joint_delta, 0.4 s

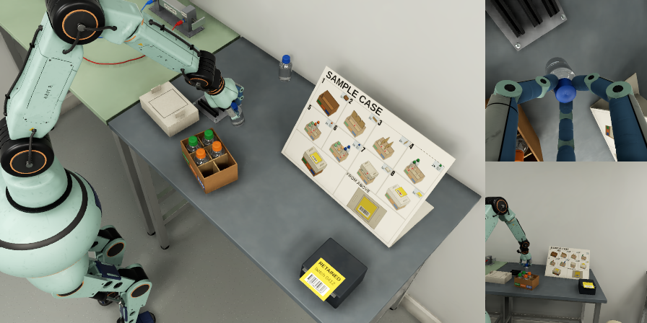R joints 13 21 113 38 18 5, 534 -82 114, 43 7 -90, 58 -79 22, 20, tips 0 -20 146, 14 8 144, -16 9 145. Torso joints 287. Base. Camera -41 -926 1217, 35 48 -80, 80 -60 -1

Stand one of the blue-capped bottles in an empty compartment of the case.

R548394516337618644485t500516492i486491492m517487490 B500500500
